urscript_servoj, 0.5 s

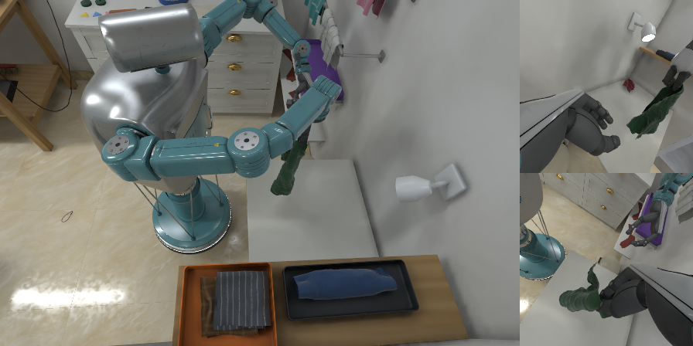R joints 109 -5 -92 58 104 -89 -28, 493 37 356, 1 -53 -85, -2 85 -53, 0, tips 15 41 125, 22 50 126, 4 49 125. L joints -59 106 46 101 151 -38 1, 460 265 292, -30 -77 -56, -95 19 26, 24, tips 15 -27 124, 21 -66 125, 4 -67 125. Torso joints 299. Base. Camera 427 -540 1079, -5 51 -86, 97 23 8
servoj([1.9023, -0.0936, -1.6092, 1.0148, 1.8110, -1.5530, -0.4846]) # right
rq_move(255) # right
set_thumb([0.015, 0.041, 0.125]) # right
set_index([0.022, 0.050, 0.126]) # right
set_middle([0.004, 0.049, 0.125]) # right
servoj([-1.0340, 1.8578, 0.8015, 1.7609, 2.6357, -0.6691, 0.0142]) # left
rq_move(191) # left
set_thumb([0.015, -0.027, 0.124]) # left
set_index([0.021, -0.066, 0.125]) # left
set_middle([0.004, -0.067, 0.125]) # left
set_torso([0.299])
set_base([0.000, 0.000, 0.0000])

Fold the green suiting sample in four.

servoj([1.9198, -0.0797, -1.6498, 0.9992, 1.8202, -1.5227, -0.1617]) # right
set_thumb([0.017, 0.060, 0.117]) # right
set_index([0.020, 0.037, 0.121]) # right
set_middle([0.005, 0.043, 0.122]) # right
servoj([-1.0374, 1.8590, 0.8025, 1.7587, 2.6384, -0.6688, 0.0108]) # left
rq_move(192) # left
set_index([0.021, -0.066, 0.126]) # left
set_base([0.000, 0.000, 0.0004])
